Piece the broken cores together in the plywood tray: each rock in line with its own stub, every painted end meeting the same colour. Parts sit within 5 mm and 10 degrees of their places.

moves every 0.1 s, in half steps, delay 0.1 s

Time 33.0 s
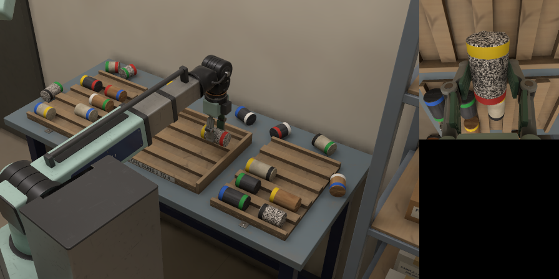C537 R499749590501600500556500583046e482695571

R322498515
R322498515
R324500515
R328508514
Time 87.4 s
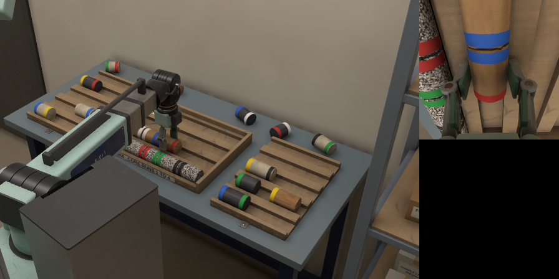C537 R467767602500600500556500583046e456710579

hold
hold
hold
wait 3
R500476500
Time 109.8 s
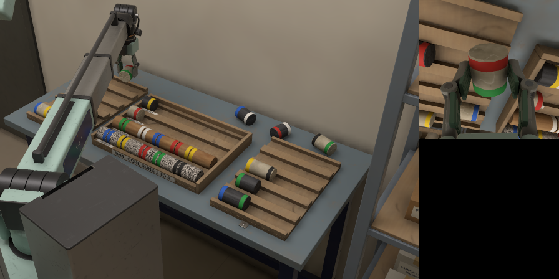C537 R429749677496600501600504495047e428694651

R576502340499374494500
R575510342501378494500
R570518351501384496500
R559522374501404496500
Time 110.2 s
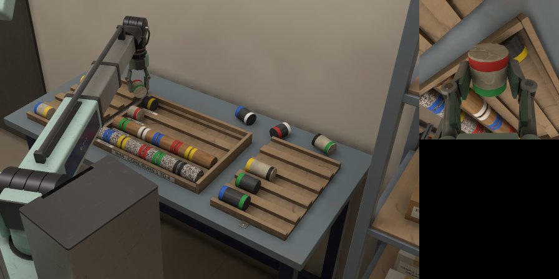C537 R440750654498600500585502553047e437696627

R545520407502426498500
R527514446500456498500
R512506474500478498500
hold
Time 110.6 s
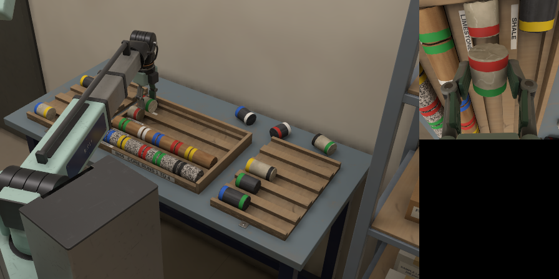C537 R448753639500600500557500582047e441698614

hold
hold
R498518502
R496536503
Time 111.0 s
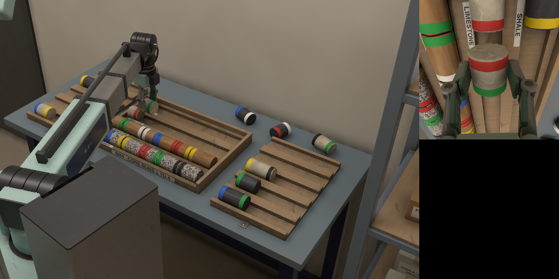C537 R448754638500600500556500583047e441699614

R494556503
R492564503
R492558503
R493546505
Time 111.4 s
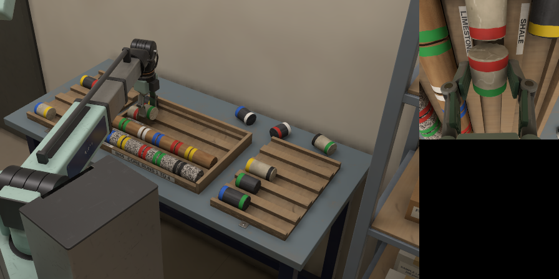C537 R447763639500600500556500583047e440707615

hold
R496512503500500500513
hold
hold
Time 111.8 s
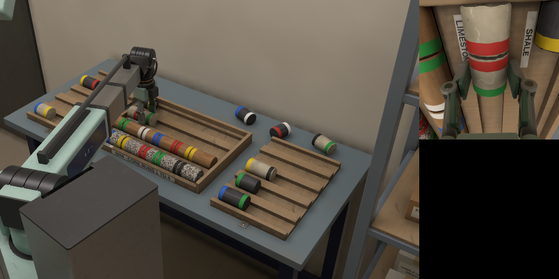C537 R446767640500600500556500583053e439710615

hold
hold
hold
R502474500
R506448497
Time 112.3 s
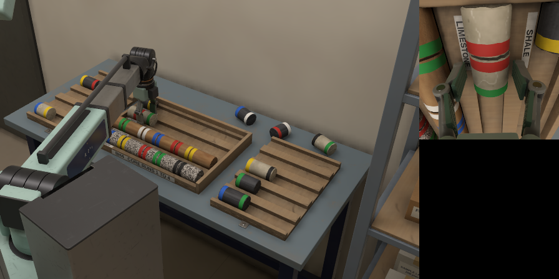C537 R446767640500600500556500583060e439710615

R527422494
R557416486500504500500
R600434480500506500500
R635458471500508500500
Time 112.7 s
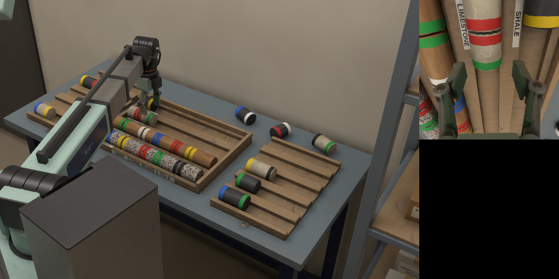C537 R456753637500600500558500582060e446699614

R659482465500510500500
R669494464500510500500
R673498463500510500500
R673500463500510500500
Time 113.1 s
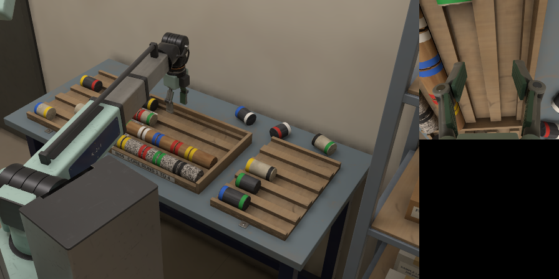C537 R480752632500600500562500579060e469697610

R675500463500512500500
R673500463500512498500
R673500463500512498500
R673502463500510498500
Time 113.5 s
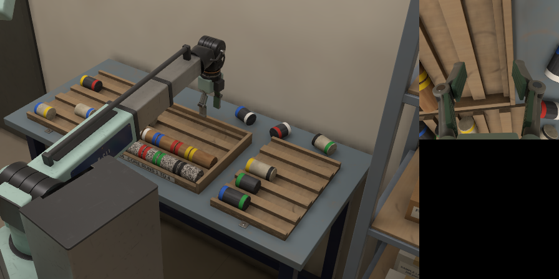C537 R508752627500600500567500575060e494697606

R672500461500510498500
R672500461500510500500
R672500461500512500500
R673500463500512500500
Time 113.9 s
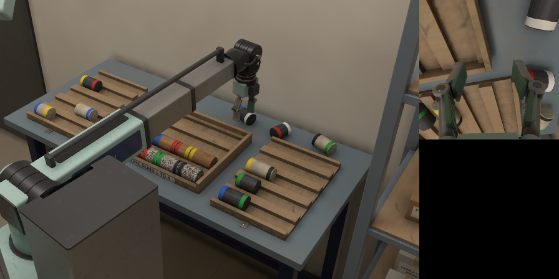C537 R537752620499600500571500571060e520697602

R673502463500512498500
R673500463500510498500
R672502461500510498500
R672506461500510498500
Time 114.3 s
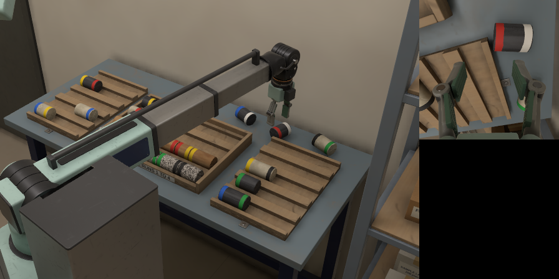C537 R565752615500600501575500566060e546696598

R667522464500510500500
R655538466500510500500
R625544472500508500500
R592540479
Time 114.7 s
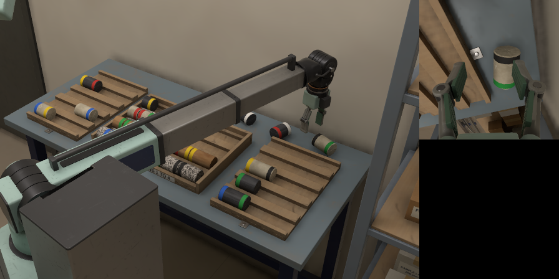C537 R591757609499600501579500562060e571701594

R553526488500504498500
hold
hold
hold
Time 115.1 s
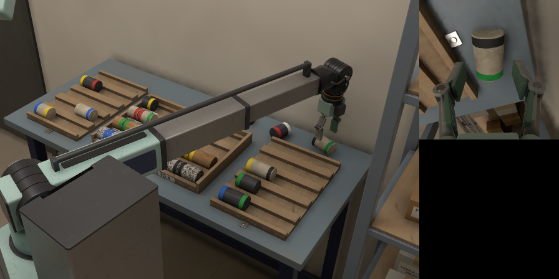C537 R597760607500600500580500560060e577704593

hold
R500520500
R500542500
R500558500
R500558500
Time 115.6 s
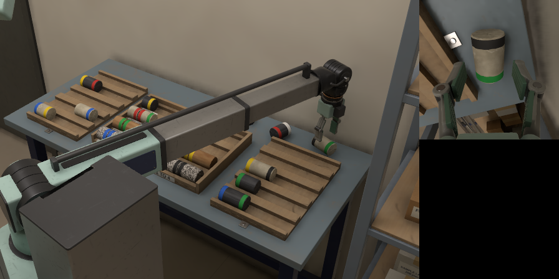C537 R597764607500600500580500560060e577708593

R500542500
hold
hold
R500500500500500500475
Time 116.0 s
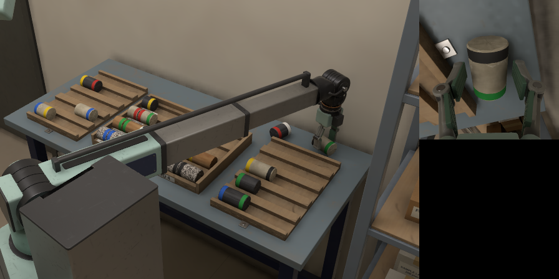C537 R598770607500600500580500560060e577713593

hold
hold
hold
R500500500
